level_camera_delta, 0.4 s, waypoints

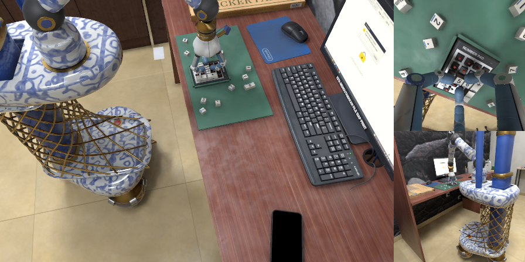R -3 886 803, -1 100 0, 19 0 -98, 22, tips 0 -19 132, 17 9 133, -17 9 133. Base. Camera 1672, -4 85 52, 100 4 0

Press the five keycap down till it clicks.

R499496501500500500485t500508501i492496500m507496500 B500500500
